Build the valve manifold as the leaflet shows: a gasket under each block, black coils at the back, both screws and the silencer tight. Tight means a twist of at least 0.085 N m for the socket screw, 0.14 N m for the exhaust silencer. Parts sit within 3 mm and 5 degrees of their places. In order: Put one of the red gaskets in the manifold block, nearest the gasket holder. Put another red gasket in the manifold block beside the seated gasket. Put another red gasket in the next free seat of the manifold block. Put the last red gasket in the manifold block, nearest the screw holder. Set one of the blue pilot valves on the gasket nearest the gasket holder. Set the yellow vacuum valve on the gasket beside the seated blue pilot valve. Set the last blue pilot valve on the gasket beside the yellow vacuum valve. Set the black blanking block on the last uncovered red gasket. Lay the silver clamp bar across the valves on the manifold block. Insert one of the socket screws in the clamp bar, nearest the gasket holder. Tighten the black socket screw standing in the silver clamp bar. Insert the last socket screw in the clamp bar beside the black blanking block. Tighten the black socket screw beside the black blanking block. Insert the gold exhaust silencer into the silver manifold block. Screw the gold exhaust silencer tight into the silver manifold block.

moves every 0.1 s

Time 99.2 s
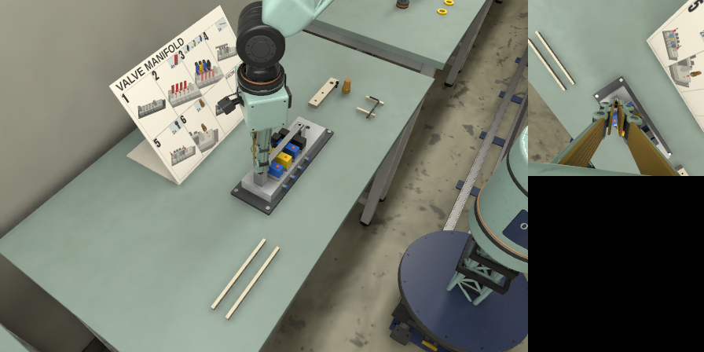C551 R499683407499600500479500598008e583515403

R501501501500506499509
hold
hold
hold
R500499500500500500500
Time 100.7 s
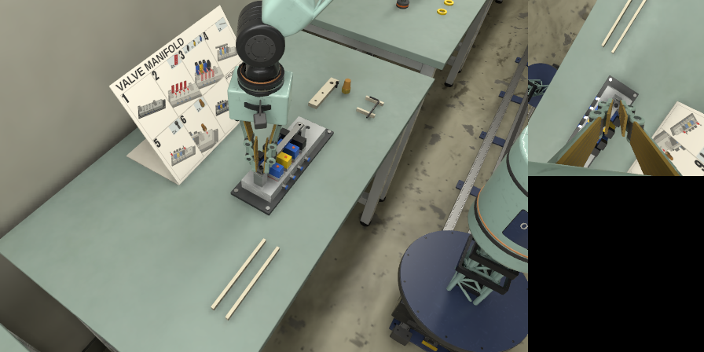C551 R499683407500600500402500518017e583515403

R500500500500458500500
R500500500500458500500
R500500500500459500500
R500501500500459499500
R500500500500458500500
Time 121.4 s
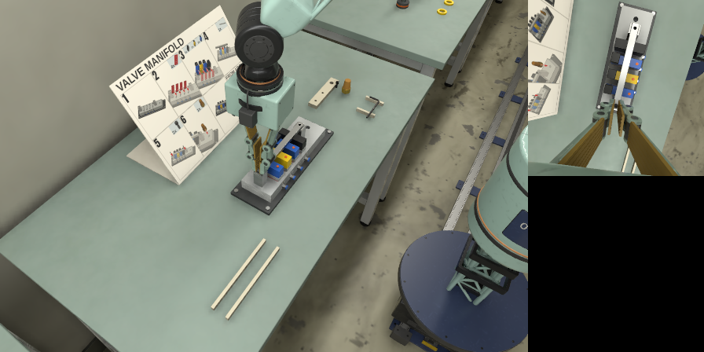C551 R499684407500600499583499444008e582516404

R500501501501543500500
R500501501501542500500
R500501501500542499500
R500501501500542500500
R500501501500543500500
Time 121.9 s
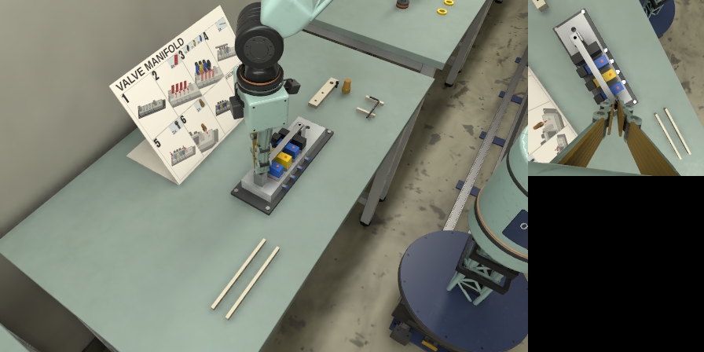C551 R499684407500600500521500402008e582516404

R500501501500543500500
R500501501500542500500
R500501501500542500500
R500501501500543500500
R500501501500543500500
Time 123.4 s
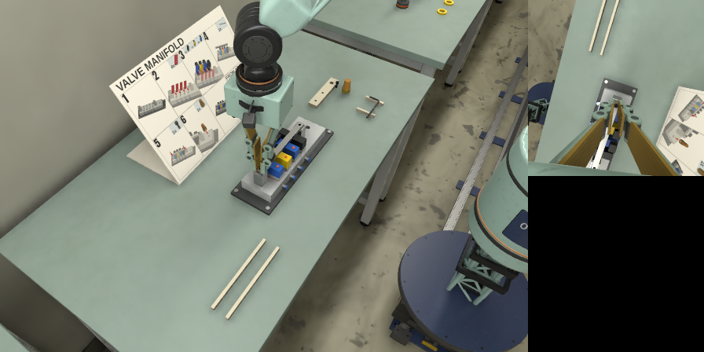C551 R499684407501600500409501542009e582516404

R500502500500543500500
R500502500500543499500
R499502500500543499500
R499502500501537501500
R499502500501526501500
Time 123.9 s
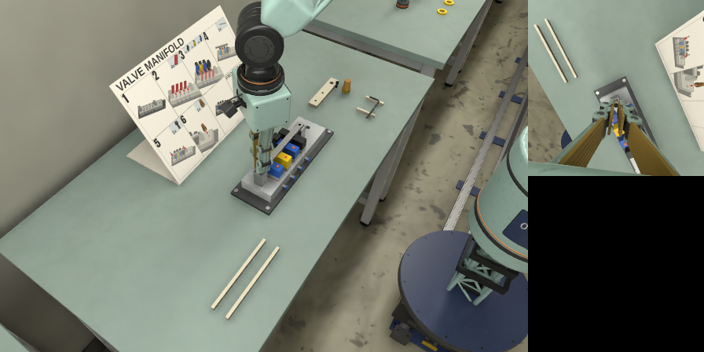C551 R499684407500600500468500595008e582516404

R499502500500516500500
hold
hold
hold
R500500500500500500500
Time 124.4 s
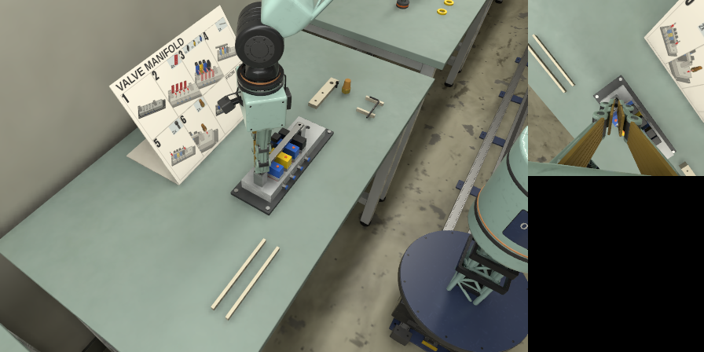C551 R499684407500600500482500598008e582516404

hold
hold
hold
R500500500500500500510
R500500500500500500509
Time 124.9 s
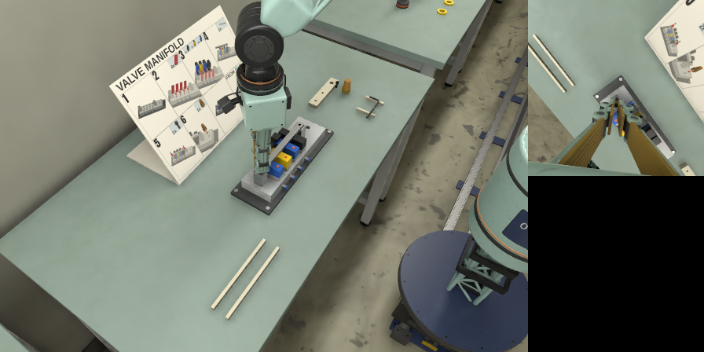C551 R499684407500600499481501598008e582516404

hold
hold
hold
hold
R500497500
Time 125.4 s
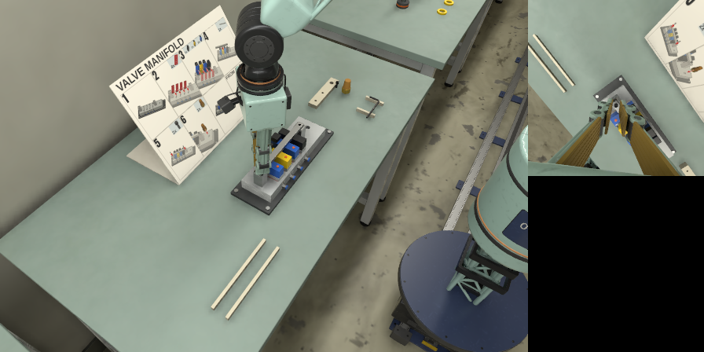C551 R499684407500600499481501598017e582516404

R500490501501501500500
R502483505501499500507
R509481516500491500500
R516486529500481500500
R524493541500473500500
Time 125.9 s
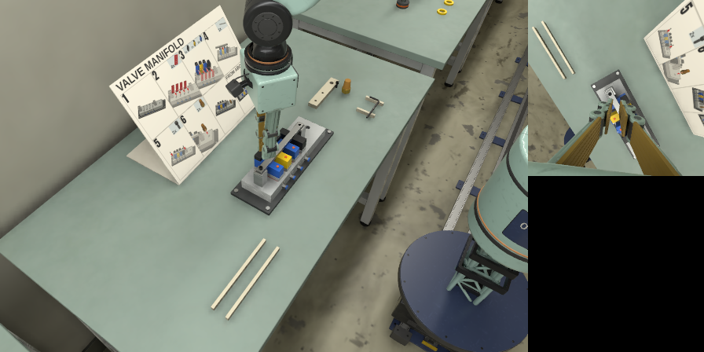C551 R504676415500600500464500593017e588511407

R528501548500469500500
R530504553500467499500
R531504553500466499500
R530504553501466499500
R530504553502467499500
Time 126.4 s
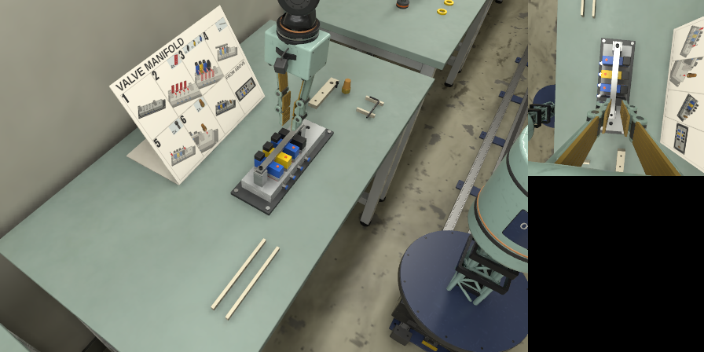C551 R520678442499600499418500557024e596506421

R529504551502468499500
R529505550502468499500
R529504551502468499500
R529504550502468499500
R529504550502469499500
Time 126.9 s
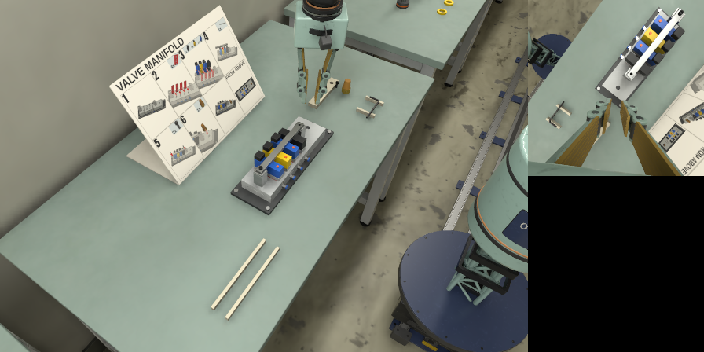C551 R536680467499600499400499502024e604504436

R529504550502468499500
R528504551502468499500
R528504550502469499500
R528504550502469499500
R529504550502468499500
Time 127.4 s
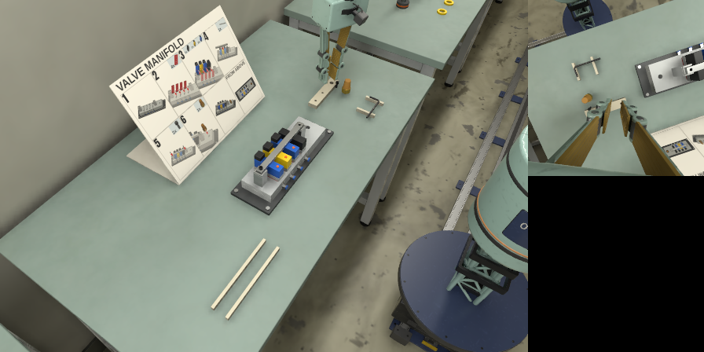C551 R551682493499600498415498447024e611505451

R526505546502467499500
R522508540502467499500
R517518532502476499500
R514529525502489499500
R508532515
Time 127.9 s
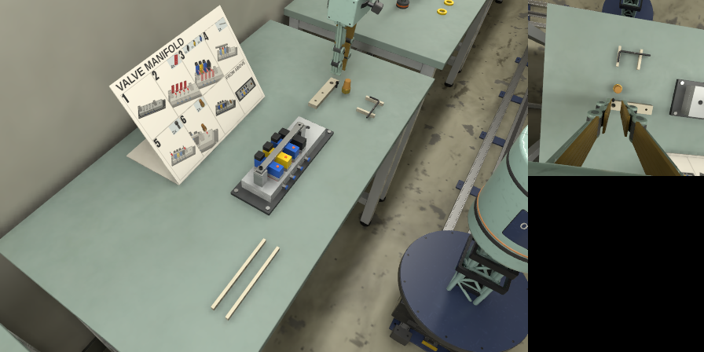C551 R562691510499600498443498418024e614509465

R503525506
R500513501
R500505500
hold
hold
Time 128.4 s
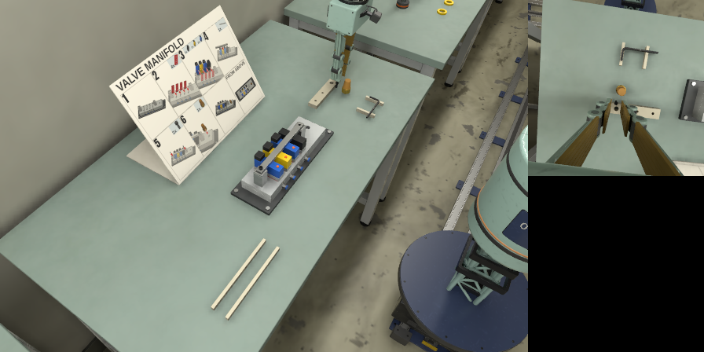C551 R562696510500600499442499418024e611513468

hold
R500507500
R500513499
R500516499
R500512499
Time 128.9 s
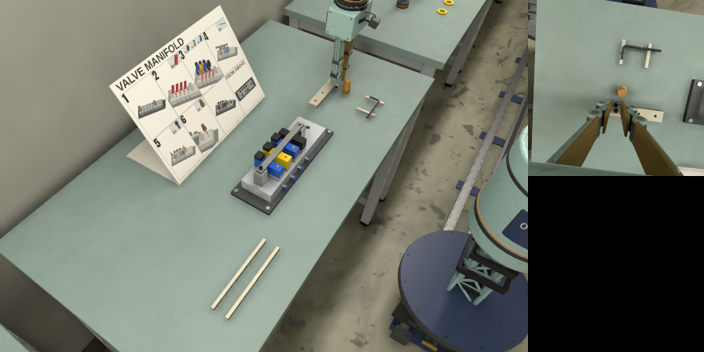C551 R562701510500600500442500418024e609515470

R500507500
hold
R500500500
hold
hold
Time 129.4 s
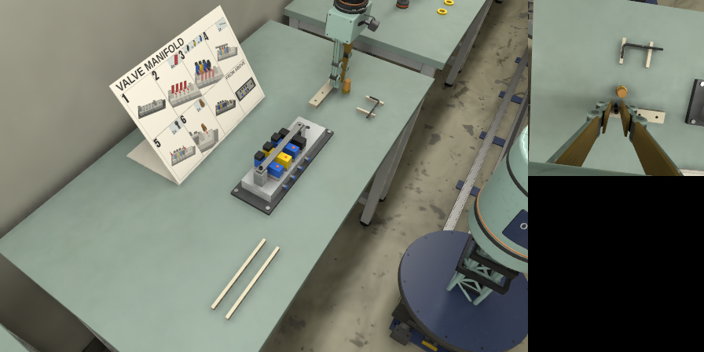C551 R562703510500600500442500418024e608517471

hold
R500500500500500500476
hold
hold
hold
hold
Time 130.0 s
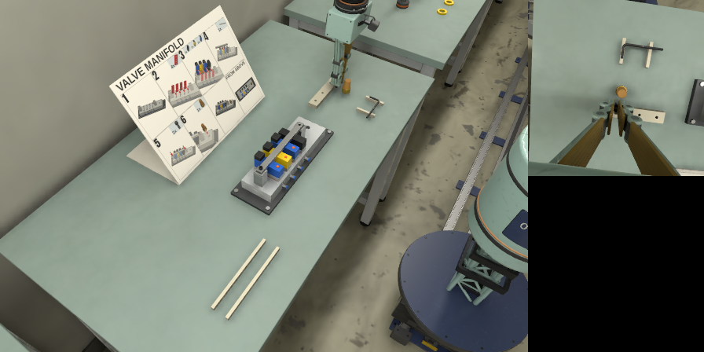C551 R562703510500600500442500418009e608517471

hold
R500495500
R500486500
R498475494500499500500
R493466486500497499500
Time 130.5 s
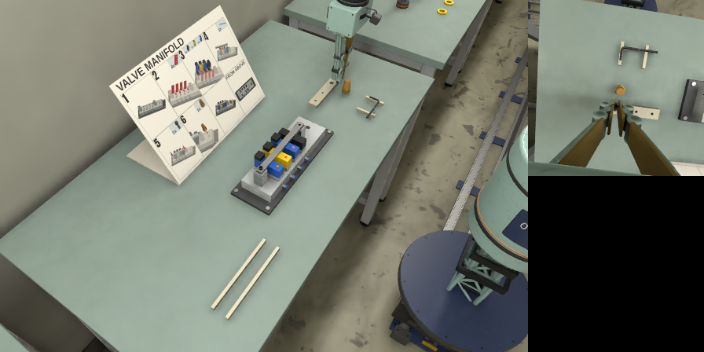C551 R561696509499600500443499418009e611513468

R490468481500488499500
R491479484500474499500
R491491485499464499500
R489495481499461499500
R487493475499461500500
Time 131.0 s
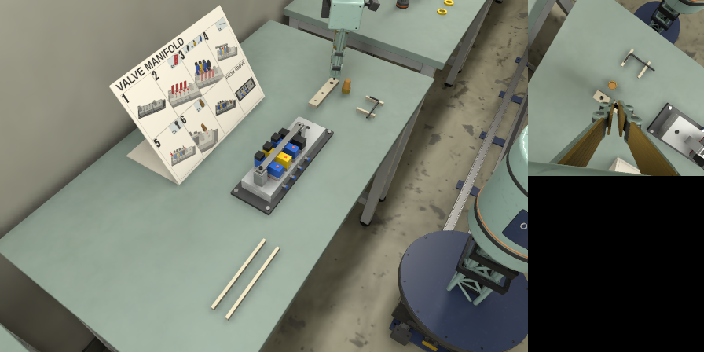C551 R556687499501600500493500400009e612507458

R486492472500461501500
R486491472499461501500
R485491472499461500500
R485492472499462500500
R485493472499462500500
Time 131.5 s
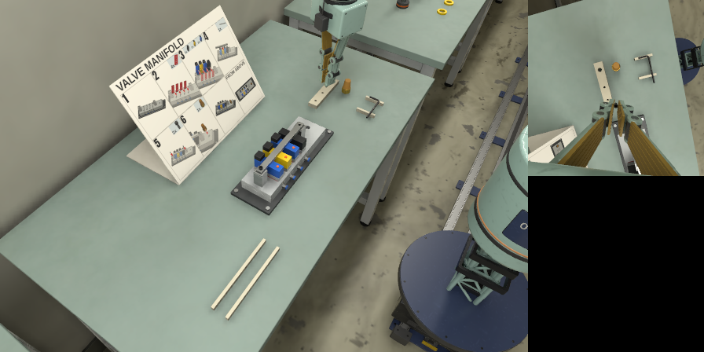C551 R549683486500600501554501416009e610504448

R486492472499461500500
R486492472498461500500
R486491472499462500500
R485492472499462500500
R485492472499461500500
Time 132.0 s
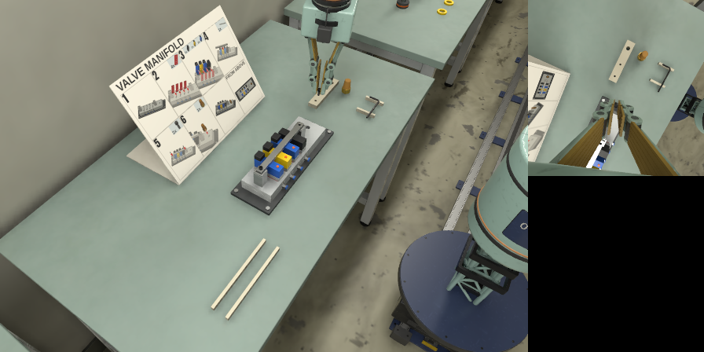C551 R541678472500600501596500471009e608502438

R485492472499461500500
R485492472498461500500
R485492472498462500500
R485492472498461500500
R486491472499461501500
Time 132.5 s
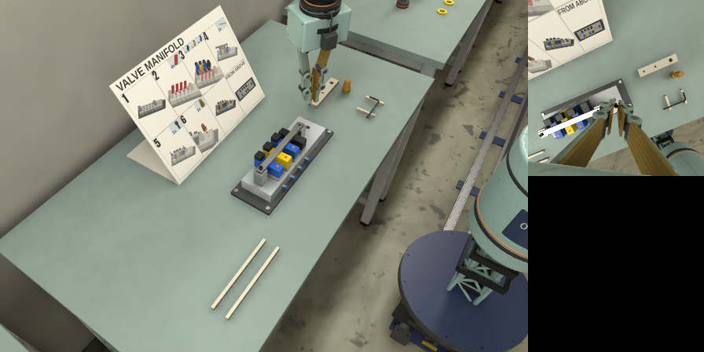C551 R532674456501600501588499547009e606502430

R487492475499462501500
R489495478499461501500
R490501482499467500500
R491510482499478500500
R492516486499489500500
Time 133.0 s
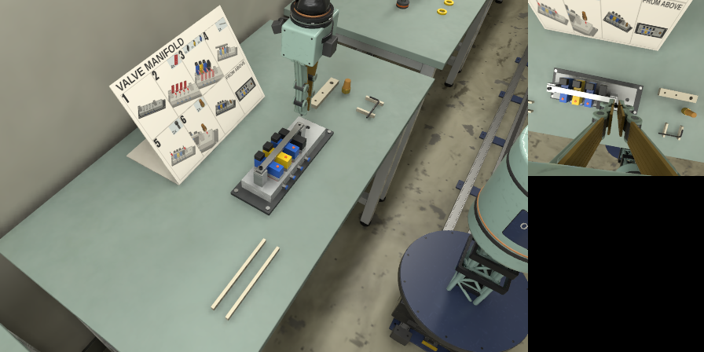C551 R526674445501600501551499586009e603502424

R496518492
R499513498499499501500
R500506500
R501501500
hold
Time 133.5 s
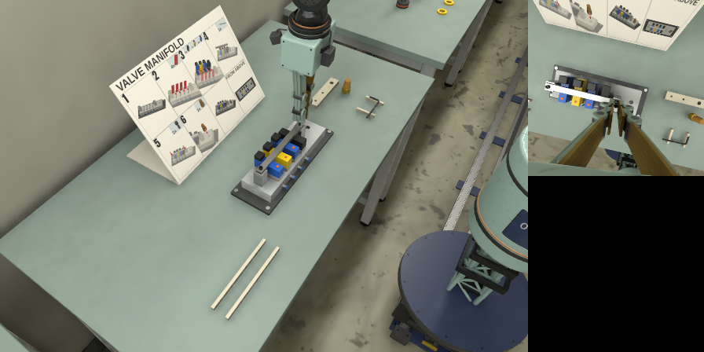C551 R526679444500600500549500587009e600504424

hold
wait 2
R500501500
R500503500
R500505500
R500506500
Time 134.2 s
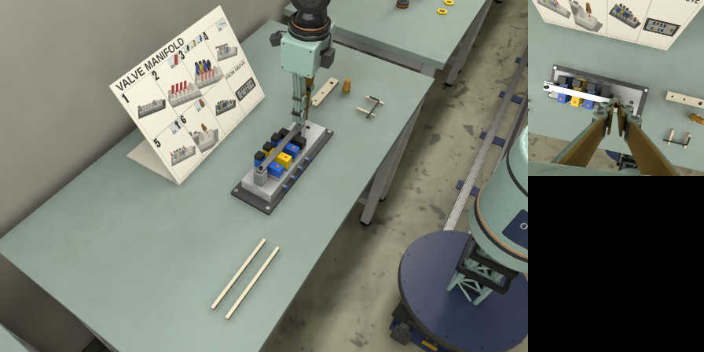C551 R526680444500600500549500587009e599505424

R500506500
R500506500
R500506500
R500505500
R500505500
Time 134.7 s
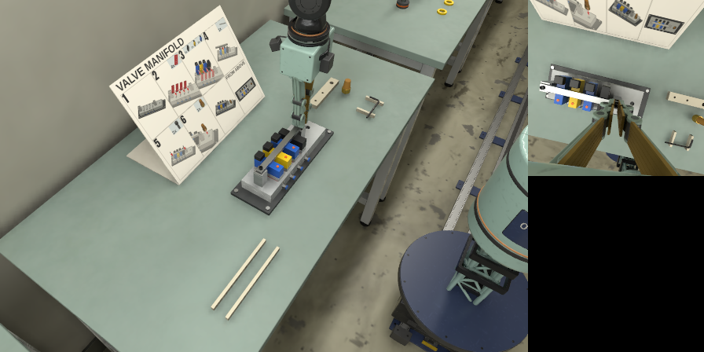C551 R525683444500600500549500587009e597506425

R500504500
R500500500
hold
hold
hold
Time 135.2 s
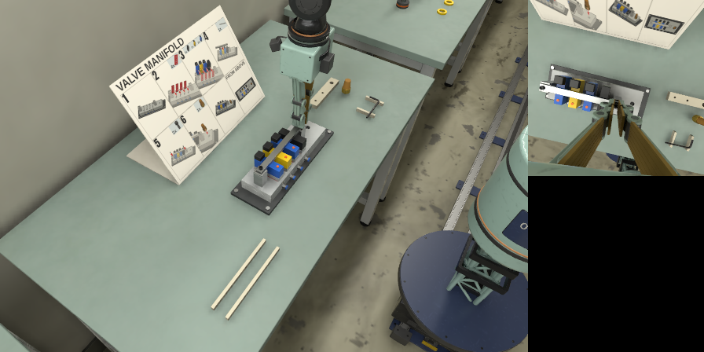C551 R525683444500600500549500587009e597507425

hold
hold
R500500501500517500500
R500500500500534500500
R500501500500541500500
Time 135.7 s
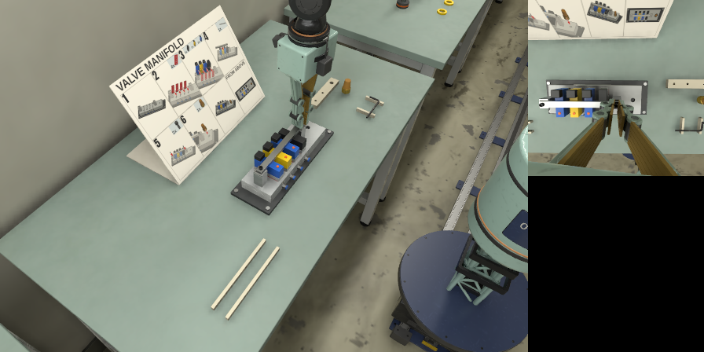C551 R525683444500600500573500568009e597507425

R500501500500541500500
R500501500500542500500
R500501500500542500500
R500501500500542500500
R500501500500541500500
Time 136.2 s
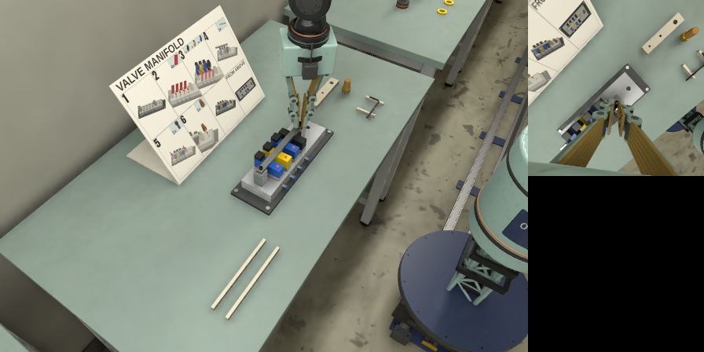C551 R525683444500600500600500499009e597507425

R500501500500541500500
R500501500500541500500
R500501501500542500500
R500501501500542500500
R500501501500541500500
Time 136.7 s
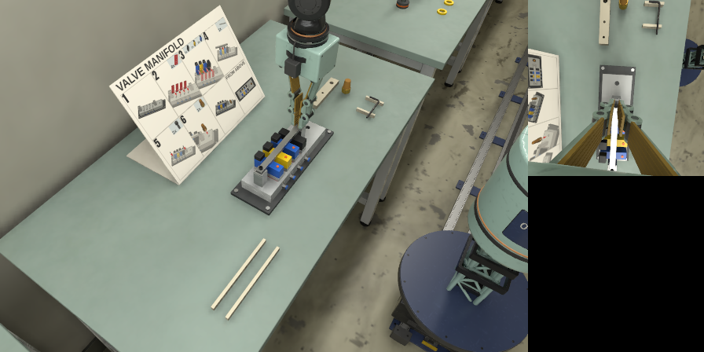C551 R525683444500600500572500431009e596507425

R500501500500541500500
R500501500500542500500
R500501501500542500500
R500501501500541500500
R500501501500541500500
